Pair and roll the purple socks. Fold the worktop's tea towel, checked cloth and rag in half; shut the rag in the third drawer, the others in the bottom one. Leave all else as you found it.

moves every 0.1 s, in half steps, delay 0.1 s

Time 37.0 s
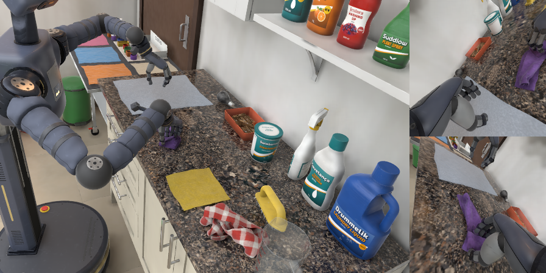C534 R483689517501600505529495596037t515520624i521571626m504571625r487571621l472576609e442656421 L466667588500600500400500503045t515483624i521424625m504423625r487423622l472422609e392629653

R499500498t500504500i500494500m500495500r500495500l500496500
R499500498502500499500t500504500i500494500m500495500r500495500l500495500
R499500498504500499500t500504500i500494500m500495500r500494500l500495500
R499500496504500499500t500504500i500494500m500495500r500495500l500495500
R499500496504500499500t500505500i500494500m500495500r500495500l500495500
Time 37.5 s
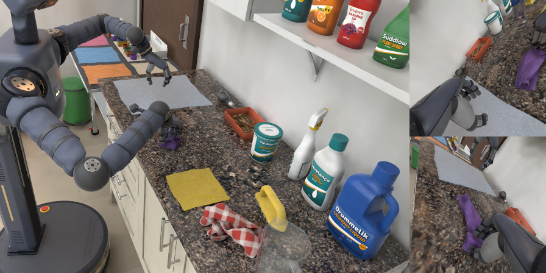C534 R483690516503600508529492595022t515526624i521561626m504563625r487562622l472568609e441657419 L466667588500600500400500503045t515483624i521424625m504423625r487423622l472422609e392629653

R499500496504500499500t500505500i500494500m500495500r500494500l500494500
R499500496507500497500t500505500i500493500m500495500r500495500l500494500
R499500494509500498500t499505500i500493499m500495500r500494500l500494500
R497500493509500498500t499505500i500493499m500495500r500494500l500494500
R497500493509500498500t500505500i500493499m500495500r500494500l501494500
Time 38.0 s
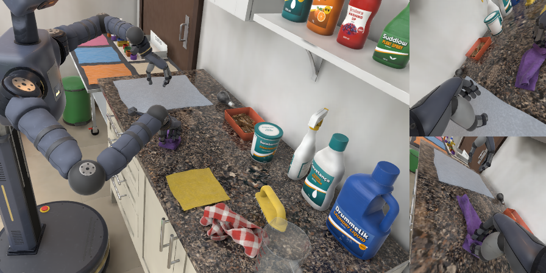C534 R483689515504599514529485595007t515532625i521552626m504556625r487554622l472559610e438658416 L466667588500600500400500503045t515483624i521424625m504423625r487423622l472422609e392629653

Rt500506500m500495500r500494500l501494500
Rt500506500m500495500r500495500l500494500
Rm500494500l500494500
Rm500499499l500495500
Rt502519493i499490496m500496497
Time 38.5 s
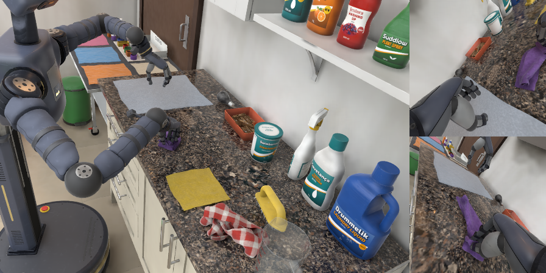C534 R483690514505598517528483594002t515533626i521549625m504550626r487548622l472550610e437658415 L466667588500600500400500503045t515483624i521424625m504423625r487423622l472422609e392629653

Rt503532486i498484492m500492495
Rt505540480i497479489m501489494
hold
hold
hold
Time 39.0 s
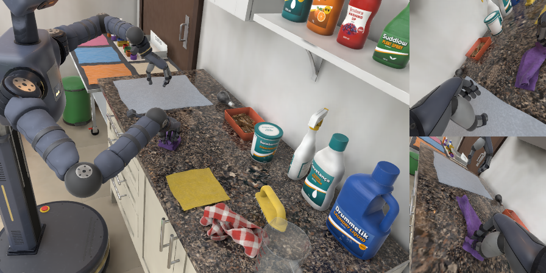C534 R483690514505598517528483594000t514537625i522551626m506551626r487548622l472549610e437658415 L466667588500600500400500503045t515483624i521424625m504423625r487423622l472422609e392629653

R499486496
R497474493
R496470489498500500500
R497474487496500501500
R497480487496500501500
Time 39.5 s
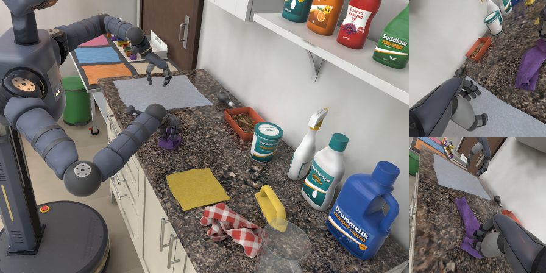C534 R482685513505599516529484594000t514537625i522551626m506551626r487548622l472549610e437656414 L466667588500600500400500503045t515483624i521424625m504423625r487423622l472422609e392629653

R495486486496500501500
R493492484493500503500
R494494480491500502500
R495496478491500504500
R493496476489500504500
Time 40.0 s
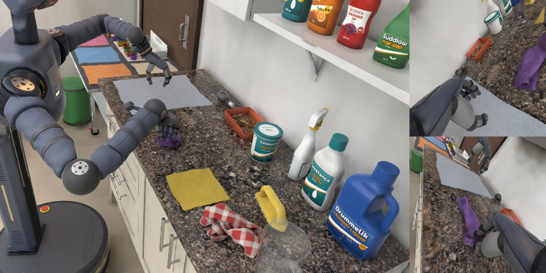C534 R481682507503600509529491595000t514537625i522551626m506551626r487548622l472549610e436653412 L466667588500600500400500503045t515483624i521424625m504423625r487423622l472422609e392629653

R491498475486500505500
R491498475486500505500e501480494
R495498485491500502500
R499498494496500501500
hold
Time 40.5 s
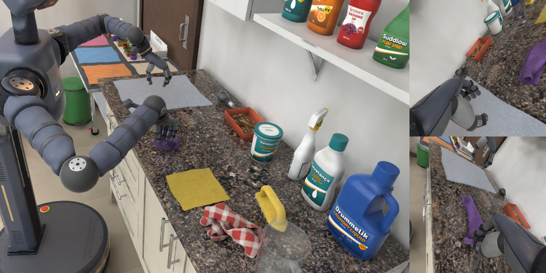C534 R479681502500600500529500596000t514537625i522551626m506551626r487548622l472549610e436649411 L466667588500600500400500503045t515483624i521424625m504423625r487423622l472422609e392629653

hold
hold
hold
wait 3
R499506498489500502500
R499512498480500506500
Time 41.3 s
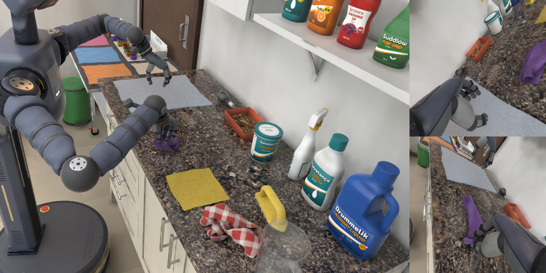C534 R479681502500600499529501596000t514537625i522551626m506551626r487548622l472549610e437649411 L466667588500600500400500503045t515483624i521424625m504423625r487423622l472422609e392629653

R500514500476500507500
R500512502475500509500
R500510502473500508500
R500508502474500506500
R501506504476500507500
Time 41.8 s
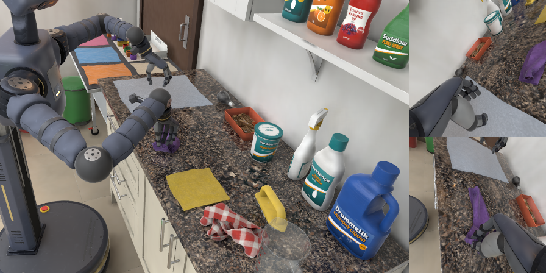C534 R479685501493596475528527592000t514537625i522550626m506551626r487548622l472549610e445647420 L466667588500600500400500503045t515483624i521424625m504423625r487423622l472422609e392629653

R503506507476500507500
R504504511476500507500
R503504515475500509500
R504502517475500509500
R506502518476500507500
